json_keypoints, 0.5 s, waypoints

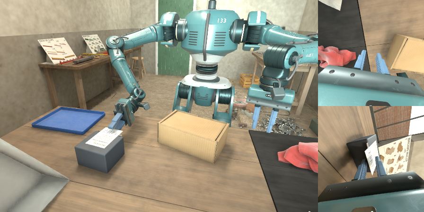R 615 -248 78, 95 -1 -30, 30 -1 95, 26. L 544 244 155, 1 0 -100, -25 -97 0, 30. Base. Camera 1124 121 442, -86 -32 -40, -35 94 1
{"right": {"points": [500.8, -245.9, 114.1, 608.6, -247.5, 56.7, 622.1, -247.9, 100.2]}, "left": {"points": [542.8, 244.1, 274.7, 537.6, 220.0, 154.6, 550.1, 268.4, 154.8]}, "base": [0.0, 0.0, 0.000]}

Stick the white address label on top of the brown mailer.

{"right": {"points": [500.7, -245.6, 113.7, 612.0, -247.2, 67.4, 618.5, -247.4, 88.1]}, "left": {"points": [542.1, 243.8, 274.3, 537.0, 219.8, 154.2, 549.5, 268.2, 154.4]}, "base": [0.0, 0.3, 0.000]}
